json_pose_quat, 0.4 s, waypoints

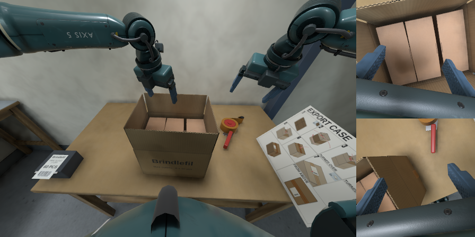R 457 -273 397, 37 0 -93, -41 -89 -17, 100. L 503 26 370, 25 -16 -95, -53 -85 1, 94. Base. Head -4 41. Camera 113 -6 598, 75 -5 -66, -7 -100 0
{"right": {"position": [0.457, -0.273, 0.397], "rotation": [0.046, -0.955, 0.225, -0.185], "gripper": 0.100}, "left": {"position": [0.503, 0.026, 0.370], "rotation": [0.045, 0.950, -0.272, 0.145], "gripper": 0.094}, "base": [0.000, 0.000, 0.000], "head": [-0.070, 0.717]}

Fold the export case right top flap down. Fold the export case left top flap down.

{"base": [0.008, 0.057, -0.100]}
